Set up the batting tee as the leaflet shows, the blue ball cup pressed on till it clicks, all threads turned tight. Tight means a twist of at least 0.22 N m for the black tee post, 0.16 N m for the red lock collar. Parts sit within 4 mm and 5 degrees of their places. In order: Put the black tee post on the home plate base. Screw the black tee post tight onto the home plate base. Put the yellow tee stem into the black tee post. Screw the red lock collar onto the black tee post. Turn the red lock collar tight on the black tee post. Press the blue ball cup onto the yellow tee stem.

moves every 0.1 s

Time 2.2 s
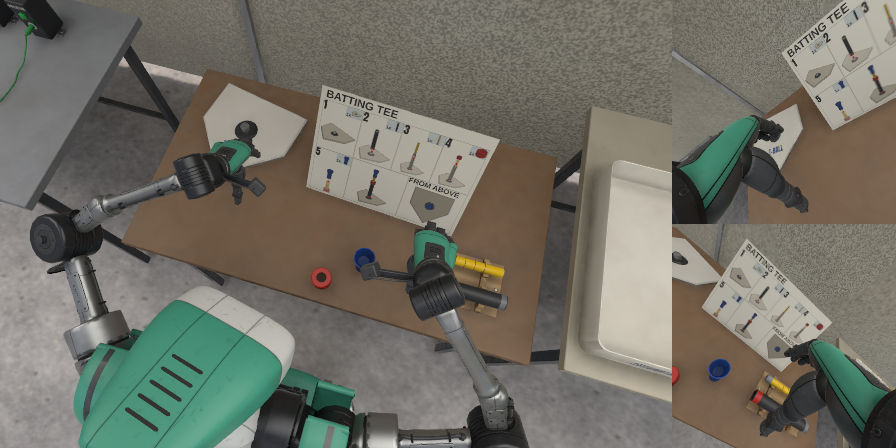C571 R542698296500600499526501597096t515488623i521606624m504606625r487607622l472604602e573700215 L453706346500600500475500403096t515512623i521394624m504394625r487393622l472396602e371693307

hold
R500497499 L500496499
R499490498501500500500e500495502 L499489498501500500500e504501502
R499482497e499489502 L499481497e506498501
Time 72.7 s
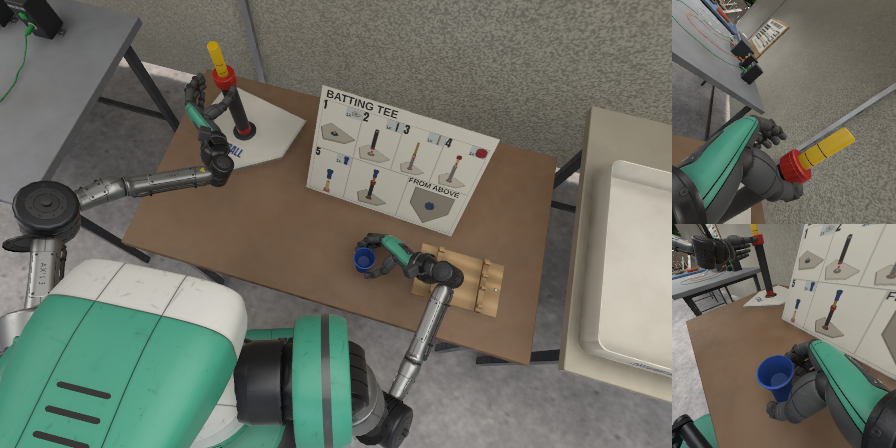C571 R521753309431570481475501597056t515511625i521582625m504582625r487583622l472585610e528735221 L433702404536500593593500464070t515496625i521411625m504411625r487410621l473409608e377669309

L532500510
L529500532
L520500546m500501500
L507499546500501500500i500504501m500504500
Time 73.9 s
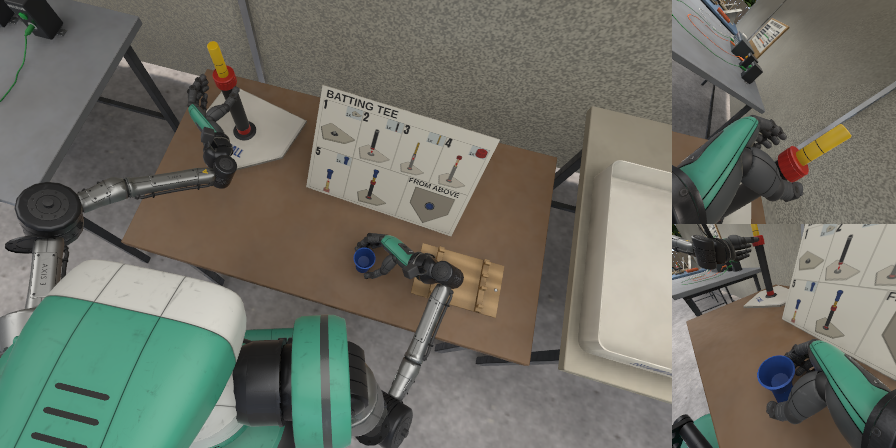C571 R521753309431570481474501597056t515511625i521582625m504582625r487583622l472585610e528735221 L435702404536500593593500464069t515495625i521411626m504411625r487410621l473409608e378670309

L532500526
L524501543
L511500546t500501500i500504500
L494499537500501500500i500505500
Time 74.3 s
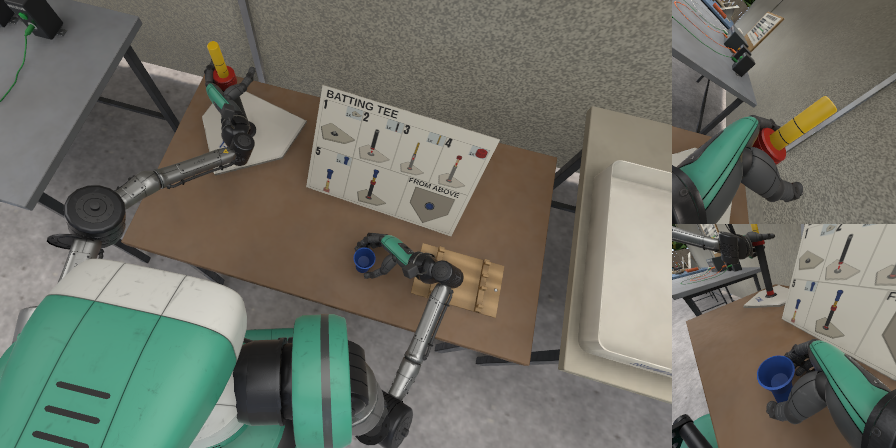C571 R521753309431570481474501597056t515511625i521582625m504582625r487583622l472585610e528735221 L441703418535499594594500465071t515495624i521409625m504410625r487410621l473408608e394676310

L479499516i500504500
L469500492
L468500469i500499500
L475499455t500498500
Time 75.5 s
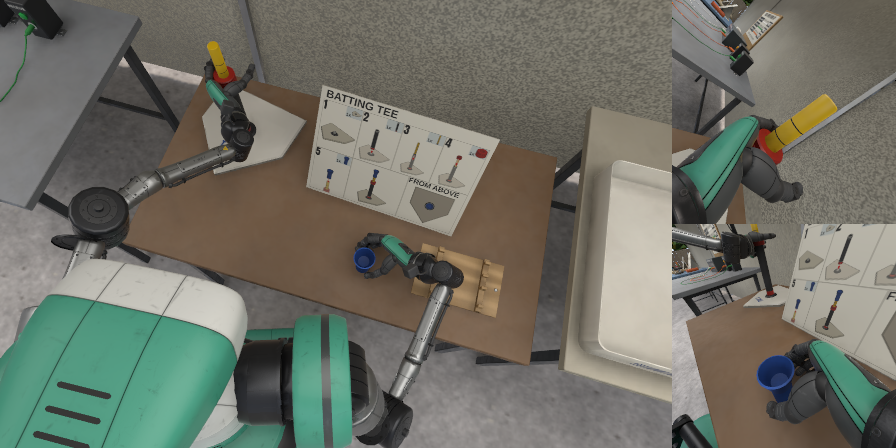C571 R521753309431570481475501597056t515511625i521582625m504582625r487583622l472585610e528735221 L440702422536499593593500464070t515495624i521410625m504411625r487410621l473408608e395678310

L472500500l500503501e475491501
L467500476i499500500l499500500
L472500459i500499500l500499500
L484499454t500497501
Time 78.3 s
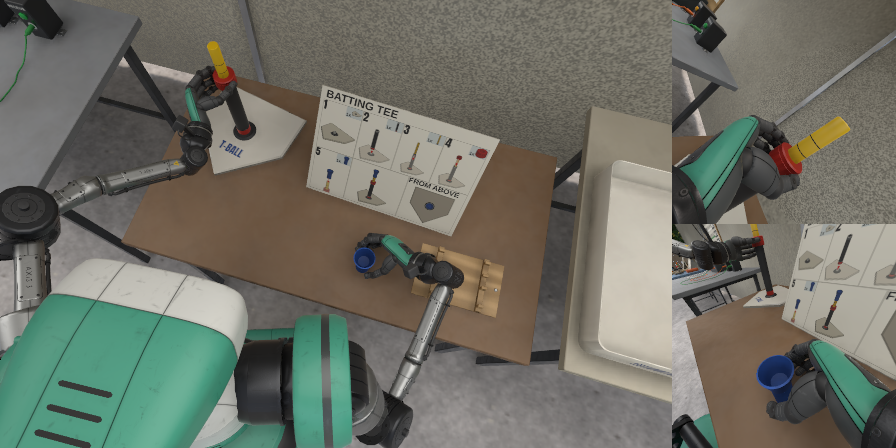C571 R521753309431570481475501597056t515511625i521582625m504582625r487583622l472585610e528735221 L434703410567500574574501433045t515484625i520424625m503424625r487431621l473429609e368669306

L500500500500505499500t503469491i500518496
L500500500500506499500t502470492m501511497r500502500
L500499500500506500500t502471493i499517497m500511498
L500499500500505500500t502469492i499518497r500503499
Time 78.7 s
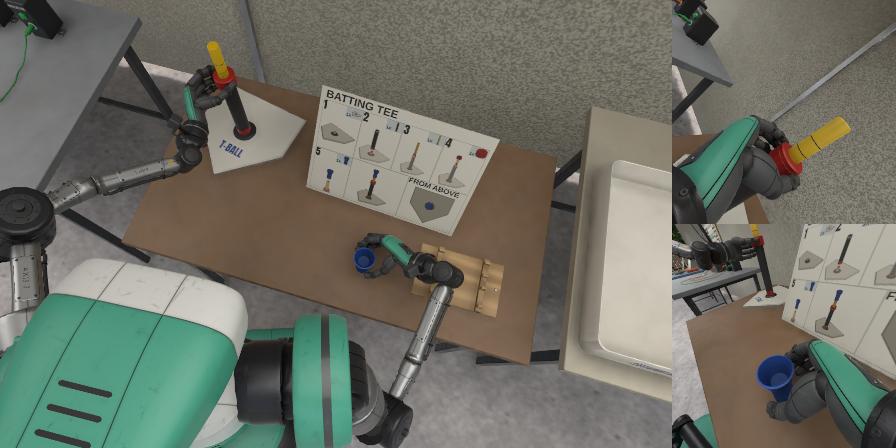C571 R521753309431570481475501597056t515511625i521582625m504582625r487583622l472585610e528735221 L434703410572500570570501428045t515485625i521424625m504424625r487431621l473429609e366669306

L500499500500505500500t502467491i499519496m500512498
L500500500500505500500
L500499499500499500500
hold
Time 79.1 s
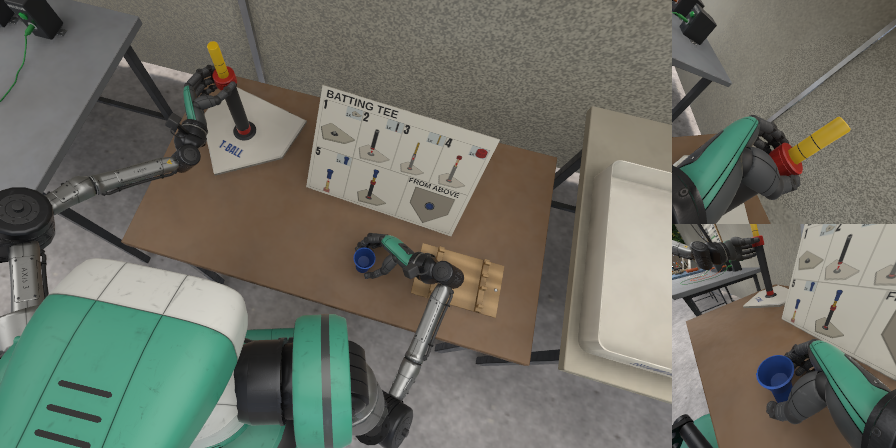C571 R521753309431570481475501597056t515511625i521582625m504582625r487583622l472585610e528735221 L434703410571500570570501429045t515485625i521425625m504424625r488431621l473429609e366669306

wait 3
Lt501479496i500511498m500507498r500501500
L501498500t500496500i500502500m500501500r500501500
Lt500501500i500499500m500499500r500499500l500499500
Lt500501500i500498500m500498500r500498500l500498500
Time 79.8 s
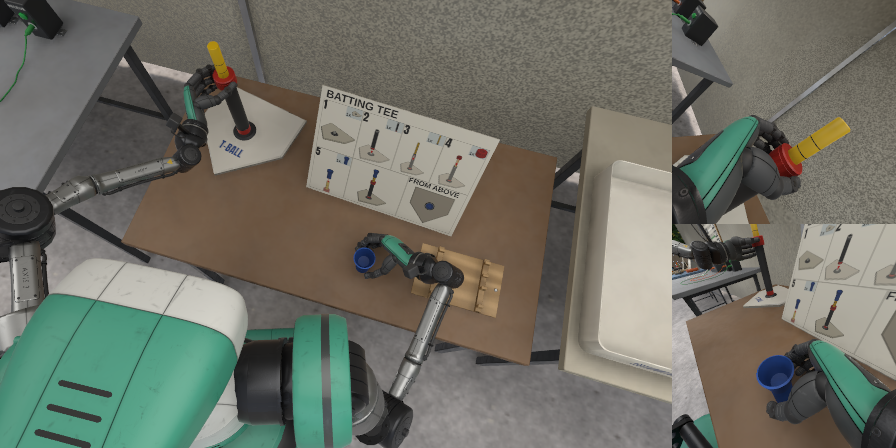C571 R521753309431570481475501597056t515511625i521582625m504582625r487583622l472585610e528735221 L434703410572500570570501428049t515487625i521423625m503423625r488430621l473428609e366669306

Lt500501500i500498500m500498500r500497500l500497500
Lt500502500i500498500m500498500r500497500l500497500
Lt501506499i500493500m500493500r500489500l500489500
Li500491500m501491500r500488500
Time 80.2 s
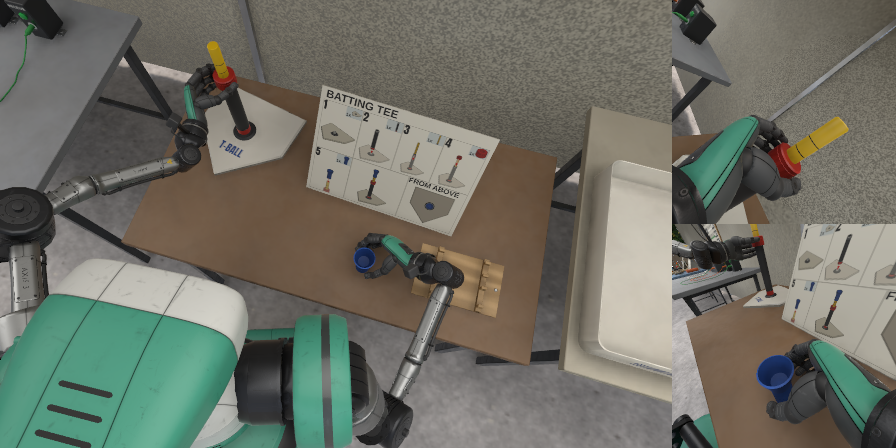C571 R521753309431570481475501597056t515511625i521582625m504582625r487583622l472585610e528735221 L435703410572500569569501428054t515489625i521420626m503420625r488426621l473424609e366669306

Lt500502500i500494500m501495500
Li501500500m501500500l500496500
Rt500505500i500494500m500494500r500494500l500496500 L494500494t500503500i500497500m500497500r500493500l500495500
R499500499t500511500i500489500m500489500r500489500l500490500 L486500485500501500500t500504500m500496500l500495500
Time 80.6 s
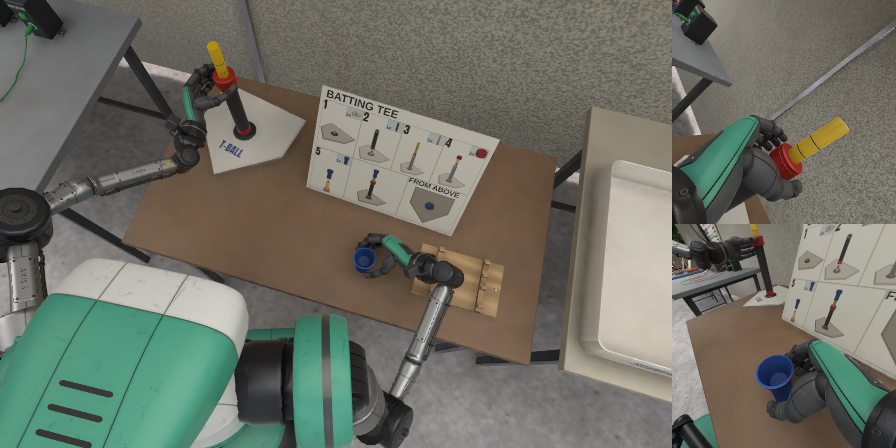C571 R521753309431570481475501597051t515513625i521579625m504579625r488580622l472583610e528735221 L433703408572500569569501428065t515493624i521413626m504414625r487413621l473413609e365669305

Rt500512500i500488500m500488500r500488500l500490500 L474499475i500496500
R499500499t500511500i500488500m500488500r500488500l500491499 L465499466501501499500
Rt500511500i500495500m500495500r500495500l500490499 L463499465l500498499
Rt500500499i499500500m500499500r500495500l500496500 L469499470
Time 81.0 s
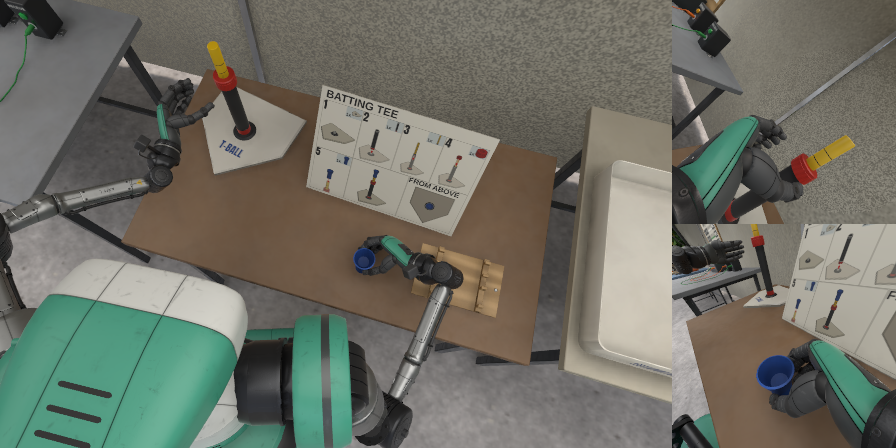C571 R521753308431570481475501597031t516523626i522569626m504569626r487567622l472569609e528735220 L419702395573499569569501427070t515496624i521411626m504411625r487410621l473410609e350667297

R500500500t501516495i499493498m500497498r500497500l500495500 L481499481
Rt502530489i499484495m500491497 L492499492
R500493501t504541482i499478492m500488495
R501479501t503538484i499477492m501487495
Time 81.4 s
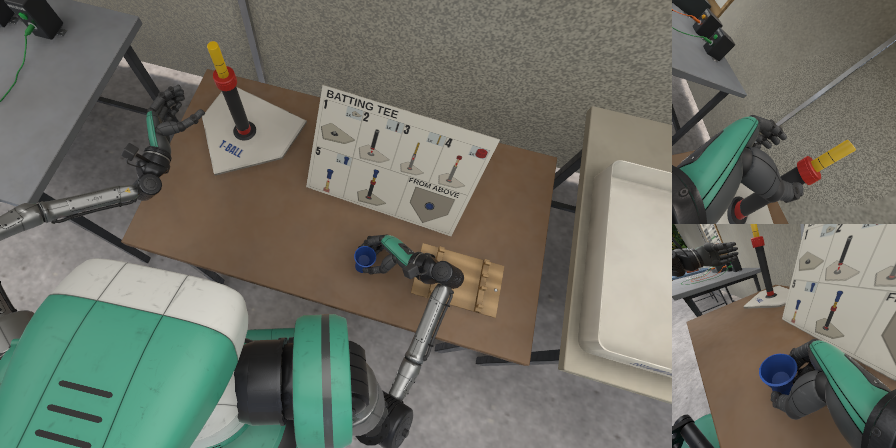C571 R521751309431570481475501597028t516527624i521569625m503570625r488564622l472566609e528735221 L416702392573499568568501427070t515496624i521411626m504411625r487410621l473409608e344666293

R497466508i499476492m501485495r500498500l500498500
R488459520499499500500 L500500499
R480457531t504537484
R476458537498499499500
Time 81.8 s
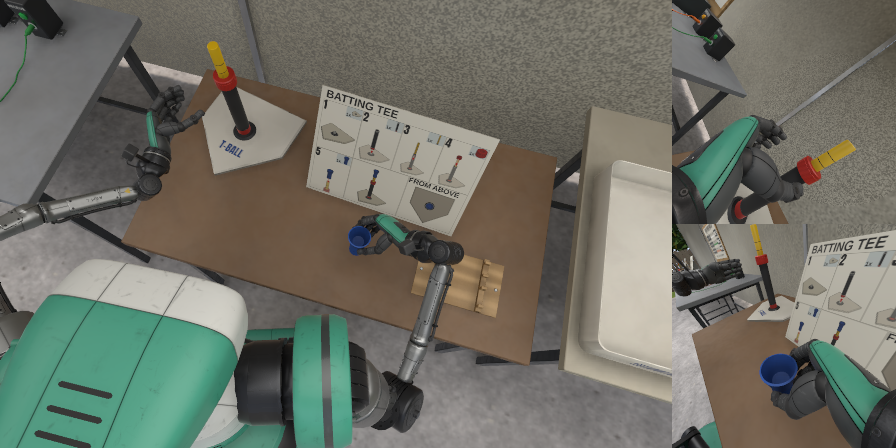C571 R515735318431570479473502596028t515527624i520569625m504570626r488563622l472565609e534734229 L416702392573499568568501427070t515496624i521411626m504411625r487410621l473409608e344667293

R473460539
R471461540499500500500e511495551 L500499500500500501500
R470463541499501500500e506493553
R470463541
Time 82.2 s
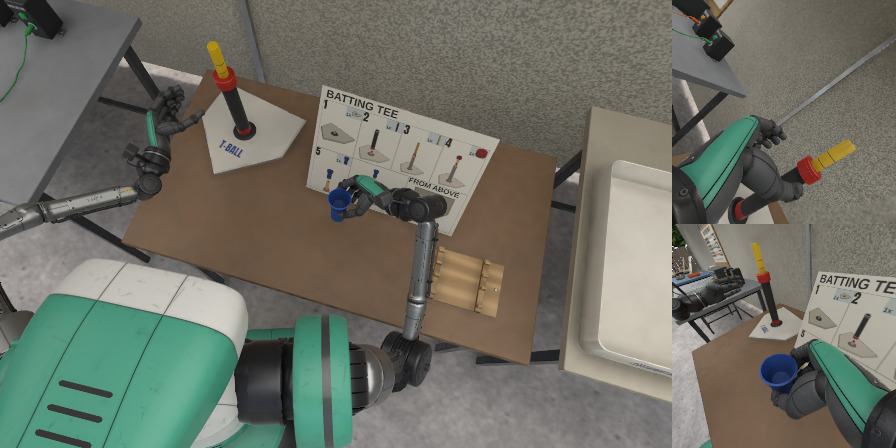C571 R503719335432570477473505596028t515527624i520569625m503570626r488563622l472565609e540732250 L416702392573499568568501427070t515496624i521411626m504411625r487410621l473409608e344666293

R469463541500502499500
R469464540
R468464540500502500500
R467464540500503500500
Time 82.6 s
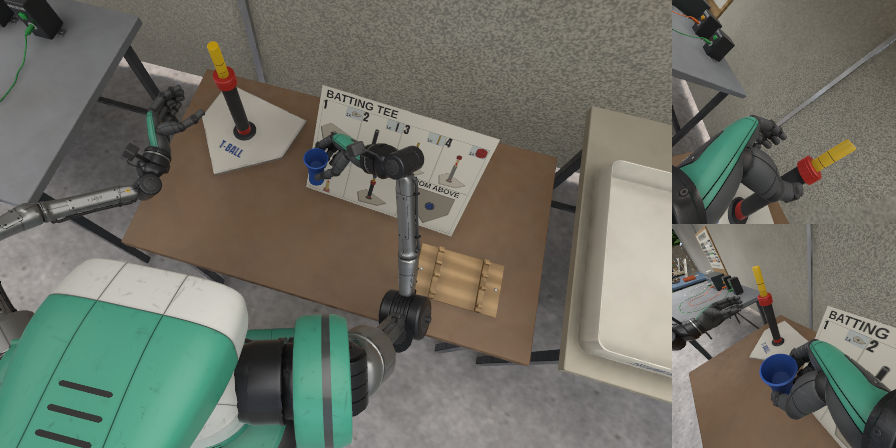C571 R490704352433571478475506597028t515527624i520569625m503570626r488563622l472565609e540724273 L416702392573499569569501427070t515496624i521411626m504411625r487410621l473409608e344666293

R467464540501504500500e481478548
R466465540501504500500
R465466540501504500500
R465466539502504500500
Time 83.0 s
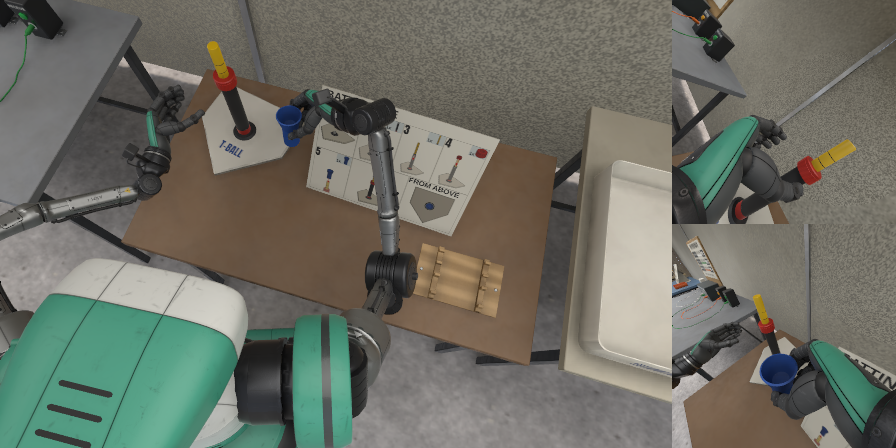C571 R477690369432571482480506598028t515527624i520569625m503570626r488563622l472565609e532713292 L416702392573499569569501427070t515496624i521411626m504411625r487410621l473409608e344666293

R464466539502504500500
R463466538502505500500t503537484m501485494
R462466538502506500500
R462467538502506500500
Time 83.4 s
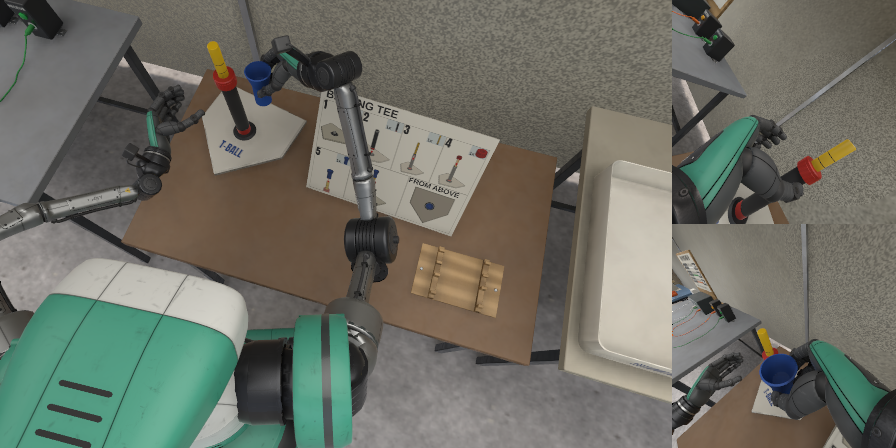C571 R462676386432572488486504599028t515527624i520569625m504570625r488563622l472565609e521699306 L416702392573499569569501427070t515496624i521411626m504411625r487410621l473409608e344666293

R461468538502506500500
R460470537503507500500e477453517
R459472536504508500500e479451512
R461476536504508500500e470453508
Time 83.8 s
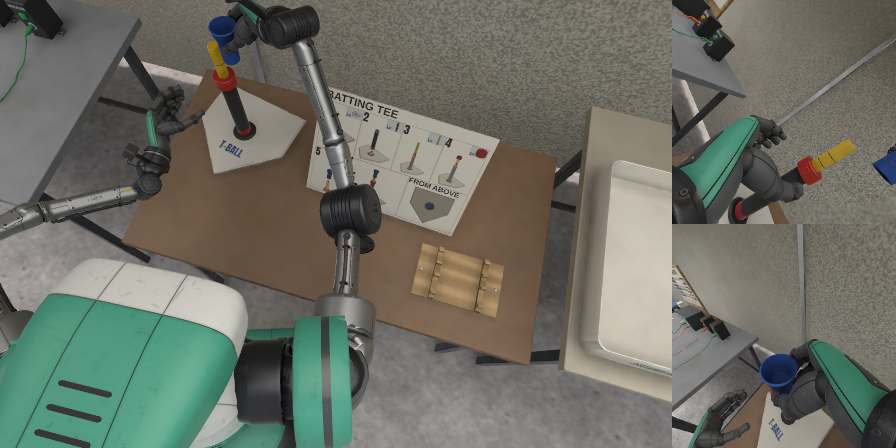C571 R448665400431573495494502600028t515527624i520569625m504570625r488563622l472565609e510679314 L416702392573499569569501427070t515496624i521411626m504411625r487410621l473409608e344666293

R465485530503507500500
R473499521503506500500
R483505513503505500500
R492505506
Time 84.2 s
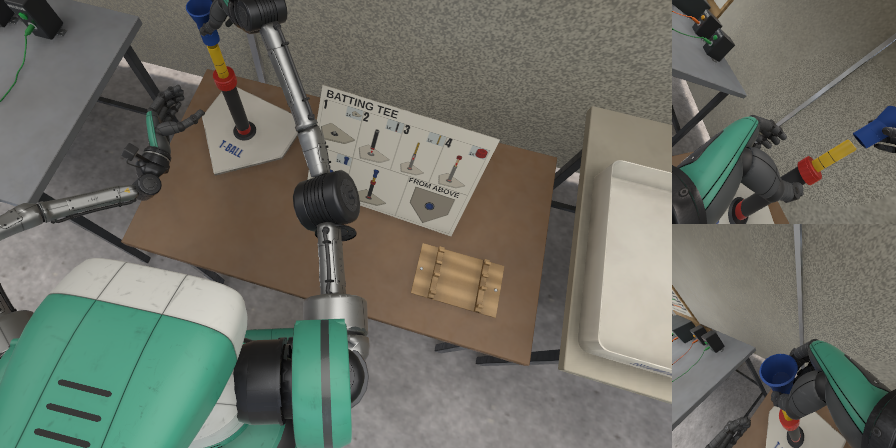C571 R437663410432573504503498600028t515527624i520569625m504570625r488563622l472565609e499669315 L416702392573499568568501427070t515496624i521411626m504411625r487410621l473409608e344666293

R498501501
hold
hold
hold
Rt502536485
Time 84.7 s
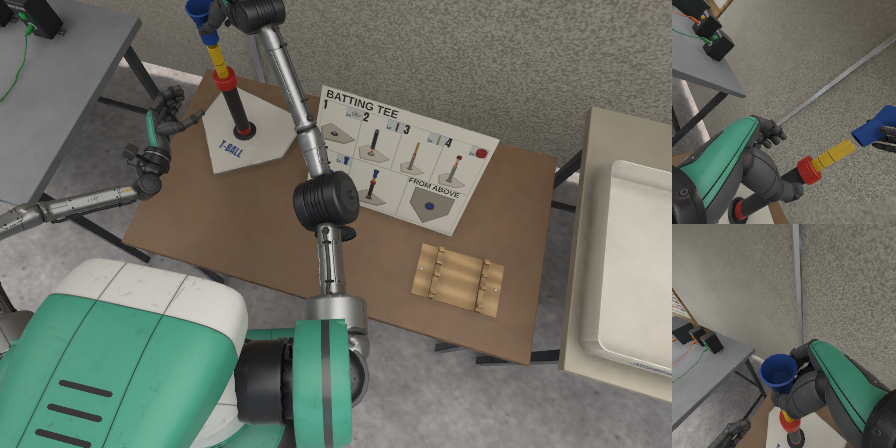C571 R436663410431573504503497600028t515527624i520569625m504570625r488563622l472565609e499669315 L416702392573499568568501427070t515496624i521411626m504411625r487410621l473409608e344666293

R500500500
hold
hold
hold
R499501499499500500500
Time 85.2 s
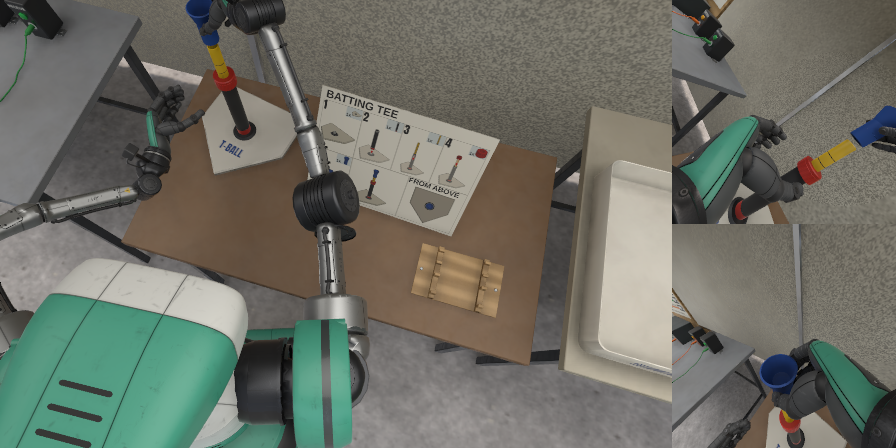C571 R436663411431573504503497600028t514526624i520569625m504570625r488563622l472565609e499669315 L416702392573499568568501427070t515496624i521411626m504411625r487410621l473409608e344666293

R499502498
R499503497499500499500
R499504497499500498500
R499504498499500498500
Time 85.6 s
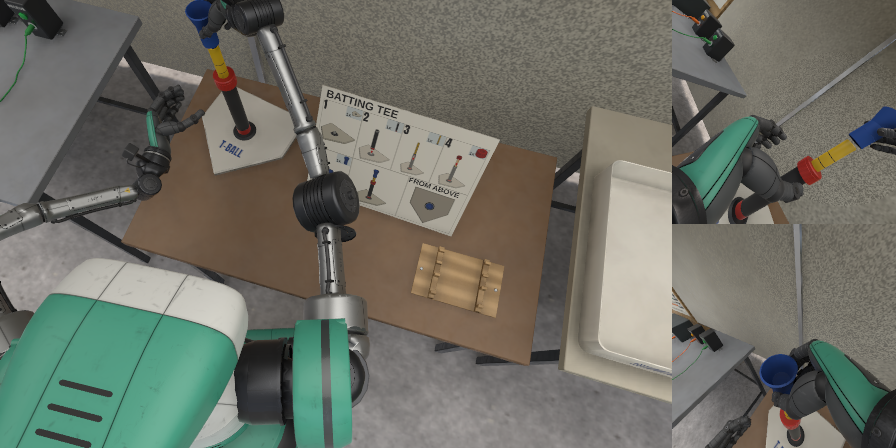C571 R436664410432573503503499600028t514526624i520569625m504570625r488563622l472565609e499670315 L416702392573499568568501427070t515496624i521411626m504411625r487410621l473409608e344666293

R500505499
R500505500
R501505500
R500504499
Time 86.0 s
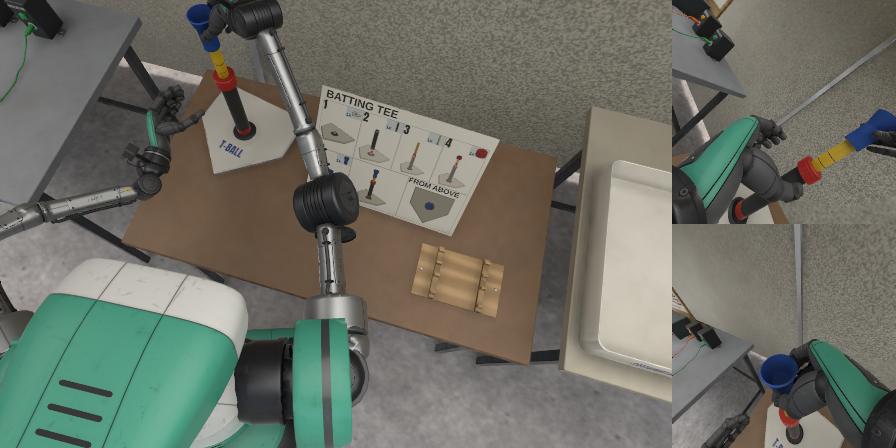C571 R436667410433574503503500600028t514526624i520569625m504570625r488563622l472565609e499671315 L416702392573499568568501427070t515496624i521411626m504411625r487410621l473409608e344666293

R500505499t504536485i500476491m501484494
R500505500
R501505500
R501505500
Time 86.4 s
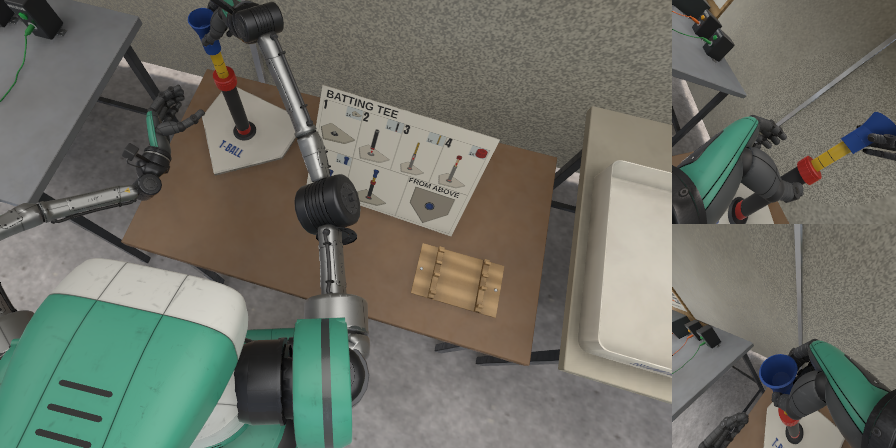C571 R436669410433574503503499600028t514526624i522569625m504570625r488563622l472565609e499673315 L416702392573499568568501427070t515496624i521411626m504411625r487410621l473409608e344666293

R500505500
R500505500
R500505499
R500505499
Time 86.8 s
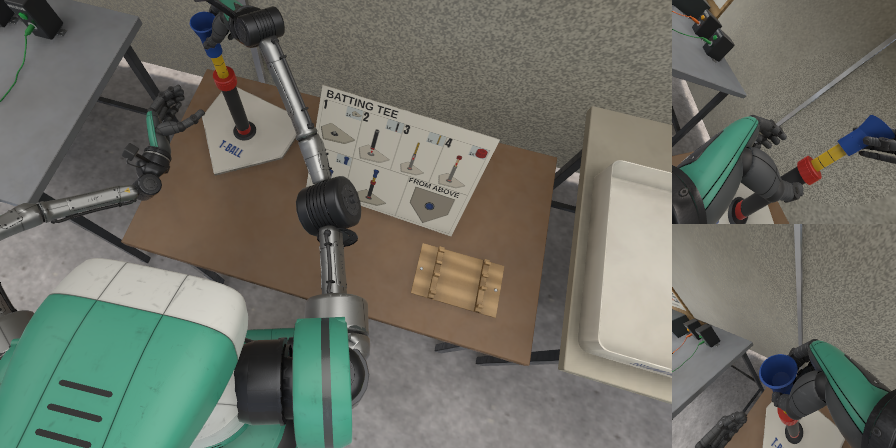C571 R436672410433574503503499600028t514526624i522569625m504570625r488563622l472565609e500675315 L416702392573499568568501427070t515496624i521411626m504411625r487410621l473409608e344666293

R500505500t505536485
R500505500
R500505500
R500506500
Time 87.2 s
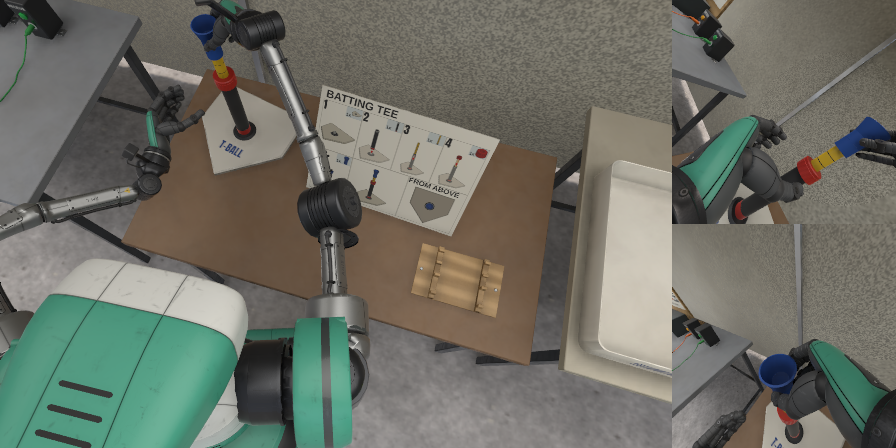C571 R436673410433574503503499600028t515526624i522569625m504570625r488563622l472565609e500676315 L416702392573499568568501427070t515496624i521411626m504411625r487410621l473409608e344666293

R500509500
R500511500
R499512501
R499514501
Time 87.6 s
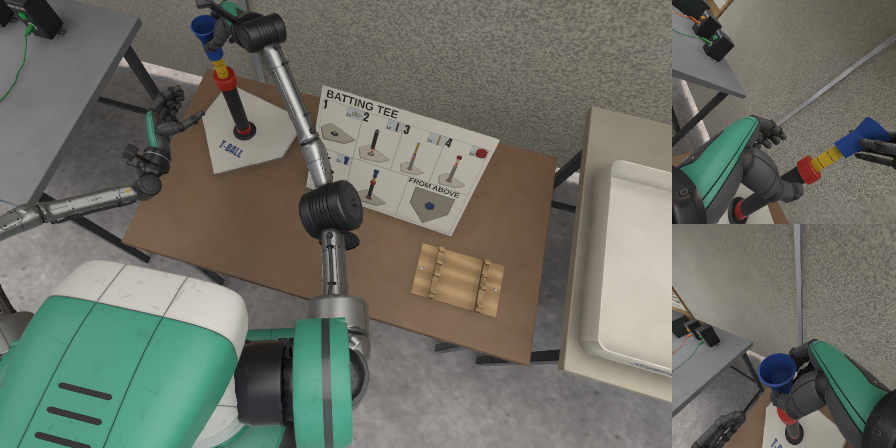C571 R436674409432574504503498600028t516526624i522569625m504569625r488563622l472565609e501677314 L416702392573499568568502427070t515496624i521411626m504411625r487410621l473409608e344666293

R499516501
R499518501t503539483i498477493m500487496
R500501502500500500500
R499501502498500499500
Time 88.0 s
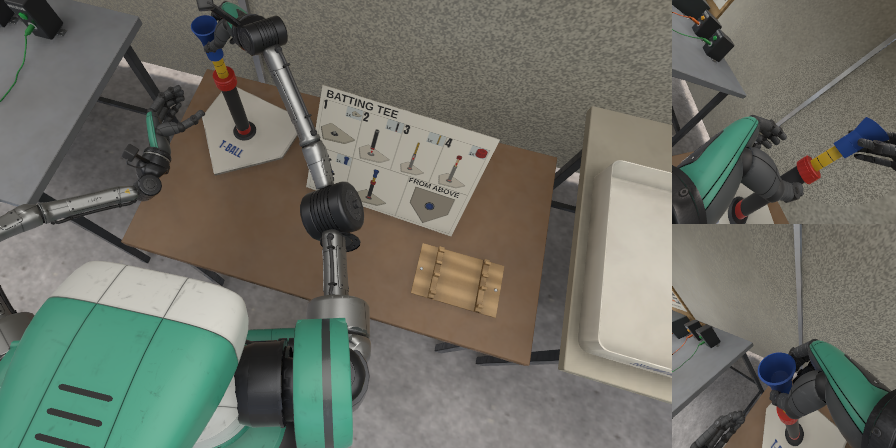C571 R437674409432573504503497600028t517527624i523570626m504570625r488563622l472565609e501678314 L416702391573499568568502427070t515496624i521411626m504411625r487410621l473409608e344666293

hold
hold
hold
hold
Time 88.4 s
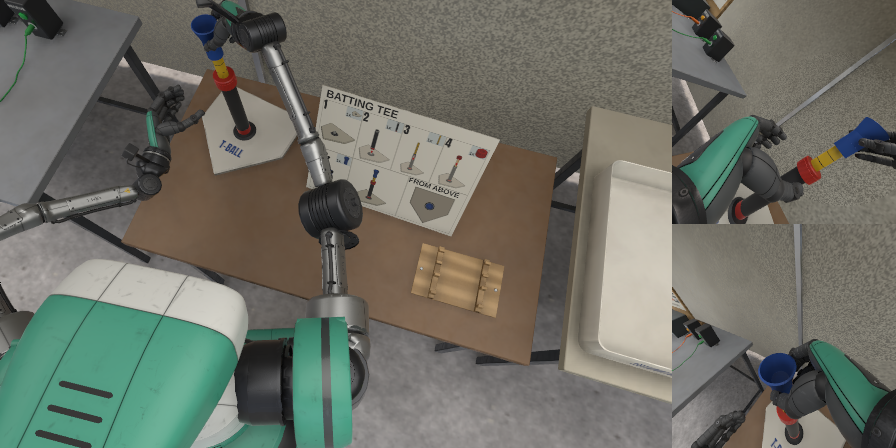C571 R436674410433574503503498600028t517527624i523570626m504570625r488563622l472565609e501677314 L416702392573499568568501427070t515496624i521411626m504411625r487410621l473409608e344666293

Rt503536484i498477492
R499502500t501518494i499489497m500493498 L500501500
R499501500t500499500i500500501m500500501
Ri500501500m500501500r500501500l500501500
R499501500499500500500t500499500i500502500m500502500r500502500l500502500
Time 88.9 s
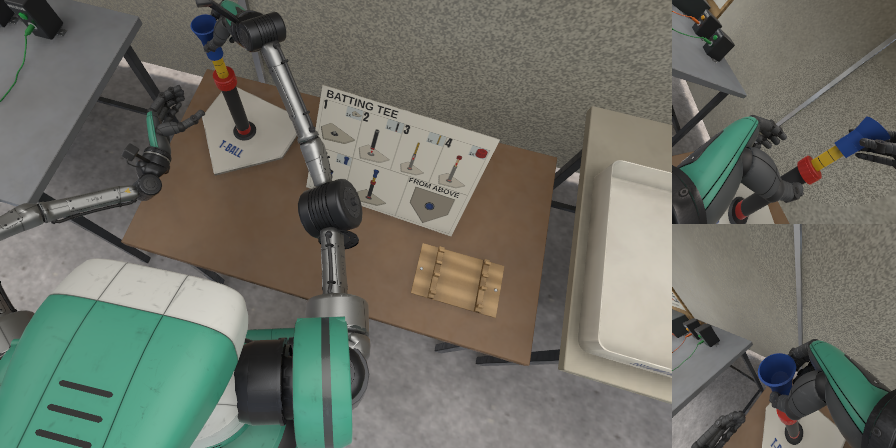C571 R436674410433574503503499600032t517524624i523571626m504571626r488563622l472565609e500677314 L416702392573499568568501427070t515496624i521411626m504411625r487410621l473409608e344666293

Rt500499499i500502499m500502499r500503500l500503500
R500499499t500498500i500503500m500503500r500504500l500504500
R506493499t499490500i499508500m500509500r500511500l500513500
R515488500t499487501i499511500m500512500r500512500l500516500
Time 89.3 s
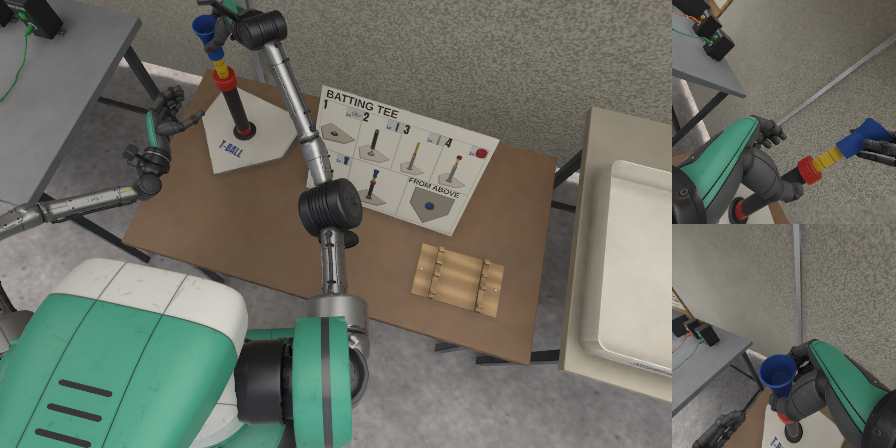C571 R438672410433574503503499600043t516519624i522577626m503578626r487571622l472574609e501676315 L416702392573499568568501427070t515496624i521411626m504411625r487410621l473409608e344666293

R527488503i499508500m500509500r500512500
R536494506t499495500m501502499r500510500l500507500
R542502506m501499500r500506500
R542508504499500499500
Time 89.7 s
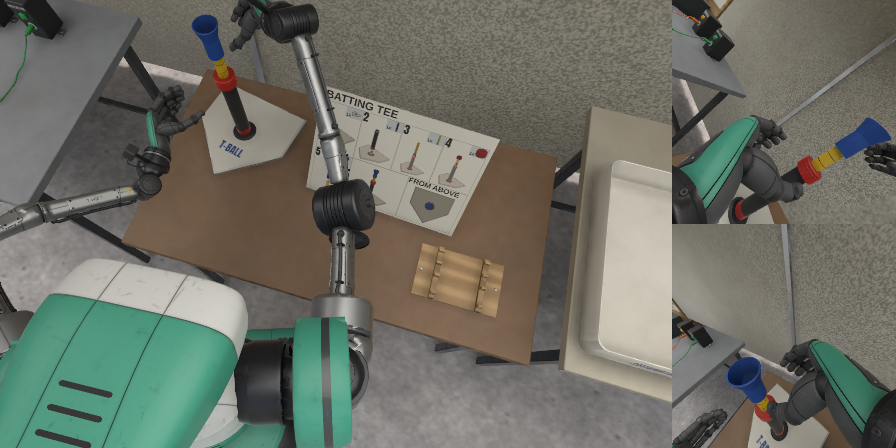C571 R453671411433574503503499600056t515511624i522583626m504583625r487582622l472585609e507676314 L416702392573499568568501427070t515496624i521411626m504411625r487410621l473409608e344666293

R535508502
R525505500
R513502500
hold
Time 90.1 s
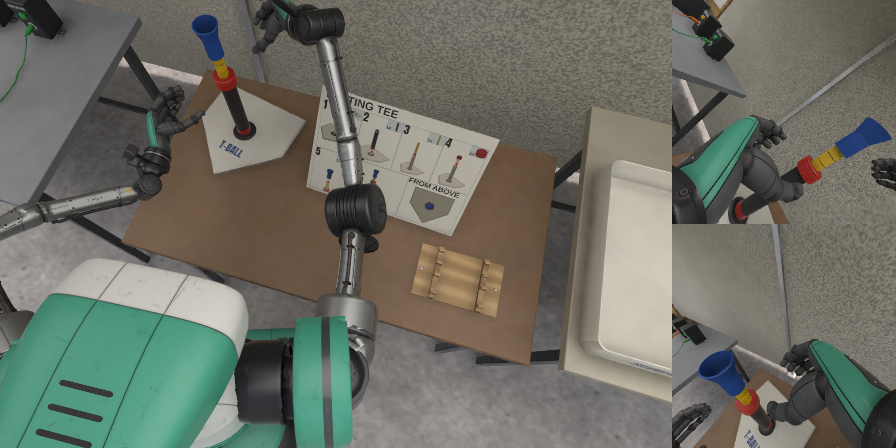C571 R462673412433575502503500600056t515511624i522583626m504582625r487583622l472585609e512678314 L416702392573499568568501427070t515496624i521411626m504411625r487410621l473409608e344666293

hold
hold
hold
hold
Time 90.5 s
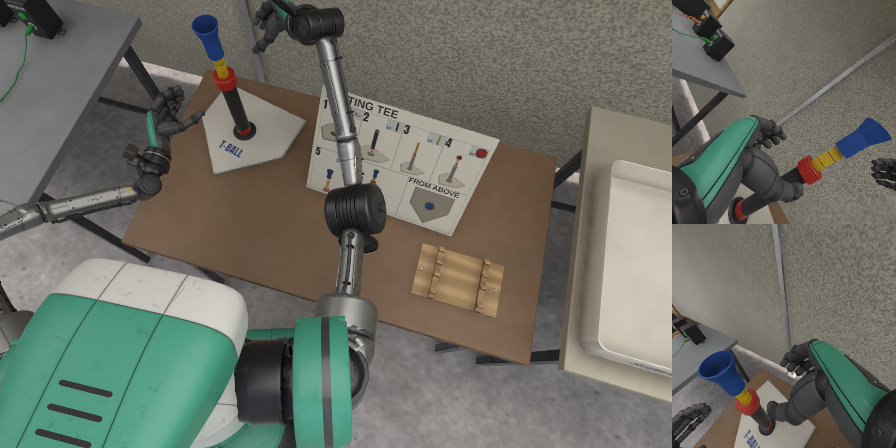C571 R462673412433575502503500600056t515511624i522583626m504582625r487583622l472585609e512677314 L416702392573499568568501427070t515496624i521411626m504411625r487410621l473409608e344666293

hold
hold
hold
hold
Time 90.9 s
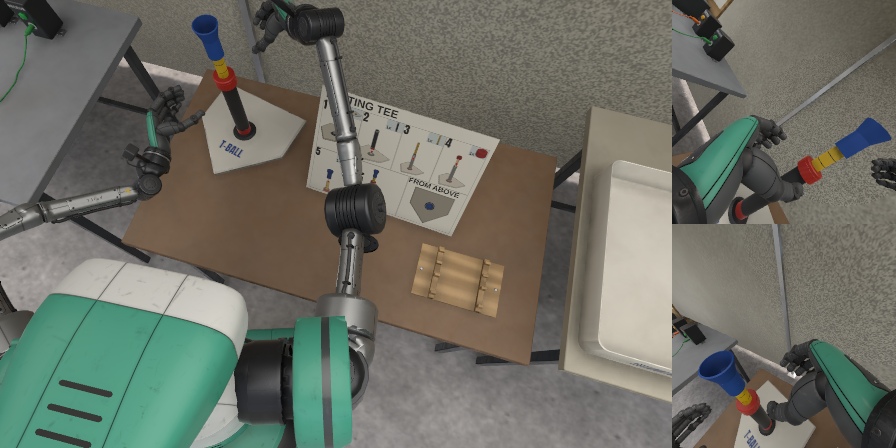C571 R462673412433575502503500600056t515511624i522583626m504582625r487583622l472585609e512677314 L416702392573499568568501427070t515496624i521411626m504411625r487410621l473409608e344666293

done
